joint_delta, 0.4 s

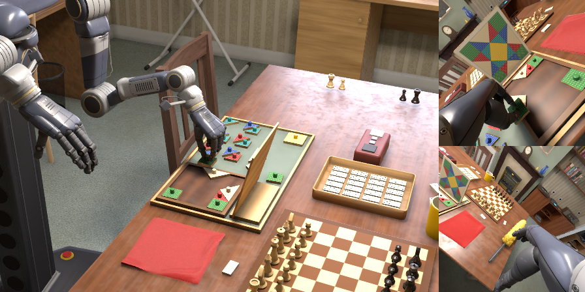R joints 96 67 -38 111 81 -108 -1, 324 -449 362, 0 0 -100, 100 0 0, 96, tips 15 -12 123, 21 106 124, 4 106 125, -13 107 122, -28 104 102. L joints -25 9 17 102 7 -74 -15, 474 98 71, 0 0 -100, -92 39 0, 2, tips 15 -33 124, 16 -56 126, 7 -44 66, -10 -41 58, -22 -40 53. Torso joints 585. Base. Camera 873 -1413 1024, -20 84 -51, 97 25 2

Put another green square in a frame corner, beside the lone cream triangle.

R499500499500499501500500 L464422470558482522569498t501494498i501506498m500500500r500500500l500500500 B500500500
